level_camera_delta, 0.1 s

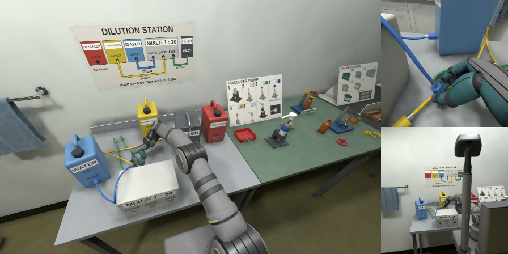R -256 626 430, 3 79 -62, -100 6 3, 14, tips 12 24 105, 20 51 106, 6 52 106. Base. Camera 658, 0 65 76, 100 0 0

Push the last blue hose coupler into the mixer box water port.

R500500500500500500486t502514495i498494497m499495497 B500500500
